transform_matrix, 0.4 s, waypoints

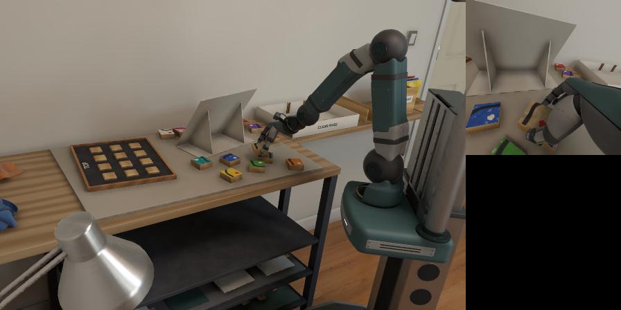R 426 -287 69, 50 11 -86, 25 -97 3, 33, tips 15 12 125, 15 77 125, 6 44 64. Base. Camera 423 1245 708, 6 -91 -41, -99 -10 8
matrix: 0.830 0.250 0.498 0.426 0.228 -0.968 0.106 -0.287 0.509 0.026 -0.861 0.069; gripper: 0.033; thumb: 0.015 0.012 0.125; index: 0.015 0.077 0.125; middle: 0.006 0.044 0.064
base: 0.000 0.000 0.000

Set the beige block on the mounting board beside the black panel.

matrix: 0.752 0.475 0.456 0.508 0.420 -0.880 0.225 -0.200 0.508 0.022 -0.861 0.068; gripper: 0.019; thumb: 0.016 0.024 0.124; index: 0.016 0.066 0.124; middle: 0.006 0.044 0.063
